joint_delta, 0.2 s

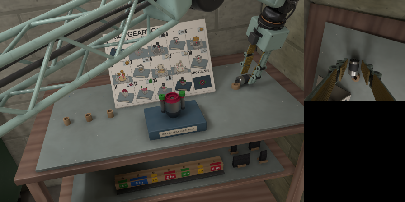R joints 54 78 36 17 64 18, 758 -851 60, 26 11 -96, -95 -16 -27, 52. Torso joints 164. Camera -162 -364 637, 82 -6 -56, -15 -98 -11

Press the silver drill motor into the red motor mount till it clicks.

R499506501504490497500
